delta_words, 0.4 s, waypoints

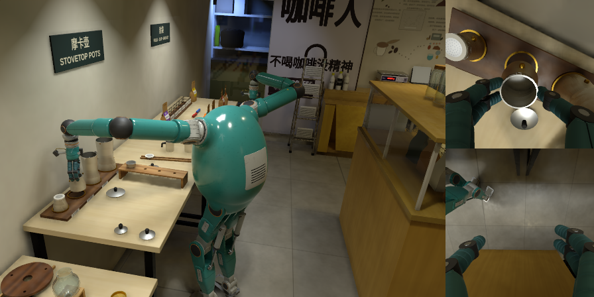R 225 626 2126, 1 100 -1, 11 0 99, 100, tips 0 -60 145, 12 58 146, -12 58 147. L -646 762 1397, 2 100 -3, -19 3 98, 46, tips 0 31 145, 12 -31 147, -12 -32 147. Base. Camera 1734, 2 39 92, 100 -5 0

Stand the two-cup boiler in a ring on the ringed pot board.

R away 1 open 1t500499500i500500500m500500500 L left 2 down 6 away 1 cw 1 tipleft 1 close 15t500483496i500514497m500514497 B500501500
